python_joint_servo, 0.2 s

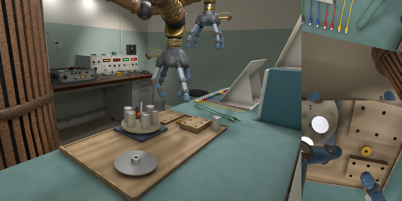R joints 33 70 -106 106 67 -82 57, 584 -52 148, -1 -1 -100, 94 34 -1, 53, tips 0 -36 179, 140 0 163, 0 36 179, -141 0 162. L joints 45 72 -74 83 69 -103 145, 778 327 337, 0 0 -100, 37 -93 0, 195, tips 0 110 179, 110 0 179, 0 -110 179, -110 0 179. Torso joints 566. Camera 548 -838 330, -5 96 -26, 100 6 3
right.servo_j([0.582, 1.226, -1.841, 1.844, 1.163, -1.426, 0.993])
right.gripper.move(0.053)
right.move_thumb(0.000, -0.036, 0.179)
right.move_index(0.140, 0.000, 0.163)
right.move_middle(0.000, 0.036, 0.179)
right.move_ring(-0.141, 0.000, 0.162)
left.servo_j([0.787, 1.253, -1.290, 1.456, 1.211, -1.797, 2.532])
left.gripper.move(0.195)
left.move_thumb(0.000, 0.110, 0.179)
left.move_index(0.110, 0.000, 0.179)
left.move_middle(0.000, -0.110, 0.179)
left.move_ring(-0.110, 0.000, 0.179)
torso.move(0.566)

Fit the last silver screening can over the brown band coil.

right.servo_j([0.532, 1.235, -1.805, 1.708, 1.196, -1.400, 0.903])
right.move_index(0.145, 0.000, 0.158)
right.move_middle(0.000, 0.037, 0.179)
right.move_ring(-0.145, 0.000, 0.158)
left.servo_j([0.788, 1.254, -1.288, 1.459, 1.213, -1.799, 2.534])
torso.move(0.565)
